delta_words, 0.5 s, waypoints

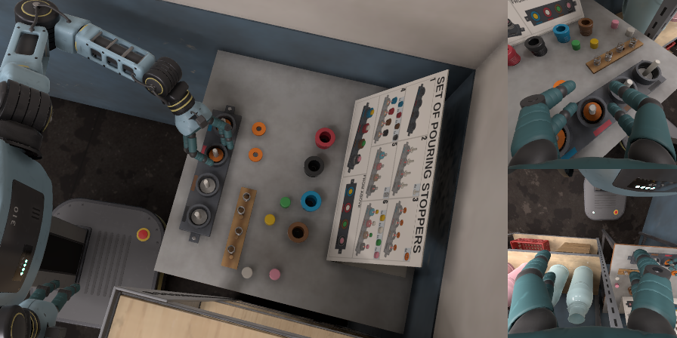R -350 947 -40, 0 100 0, 16 0 99, 112, tips 19 -66 131, 19 66 131, -19 66 131, -19 -66 131. L -98 1215 348, 50 64 -58, -76 0 -65, 45, tips 19 31 131, 19 -31 131, -19 -31 131, -19 31 131. Base. Camera 1295, -1 97 24, 100 1 0

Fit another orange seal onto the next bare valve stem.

R right 1 tipaway 0t500500500i500500500m500500500r500500500 L right 68 up 2 away 4 cw 15t500500500i500500500m500500500r500500500 B500500500
